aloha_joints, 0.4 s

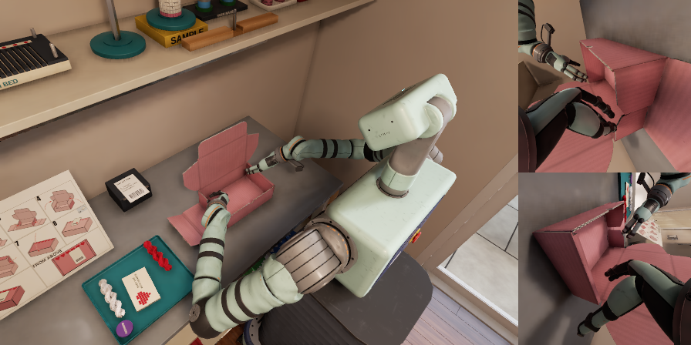R joints 33 42 -47 106 46 -53 -21, 498 -119 94, 63 -16 -76, 16 98 -7, 81, tips 13 -10 103, 17 89 104, 3 89 105. L joints 20 38 -39 106 41 -38 -45, 490 123 82, 79 5 -61, -6 100 0, 5, tips 12 -30 105, 21 -48 104, 0 -48 106. Torso joints 322. Base. Camera -76 563 1017, 44 -52 -73, -69 -72 10
[0.342, 0.663, -0.673, 1.850, 0.708, -0.661, -0.788, 0.06, 0.012, -0.030, 0.105, 0.021, -0.048, 0.104, 0.000, -0.048, 0.106, 0.568, 0.732, -0.821, 1.850, 0.809, -0.932, -0.361, 1.00, 0.013, -0.010, 0.103, 0.017, 0.089, 0.104, 0.003, 0.089, 0.105, 0.322, 0.000, 0.000, 0.000]

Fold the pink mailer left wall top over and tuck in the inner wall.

[0.330, 0.660, -0.643, 1.889, 0.728, -0.707, -0.788, 0.65, 0.013, -0.005, 0.105, 0.019, -0.076, 0.105, 0.002, -0.074, 0.105, 0.571, 0.739, -0.818, 1.868, 0.820, -0.950, -0.348, 1.00, 0.013, -0.010, 0.103, 0.017, 0.088, 0.104, 0.003, 0.089, 0.105, 0.323, 0.000, 0.000, 0.000]
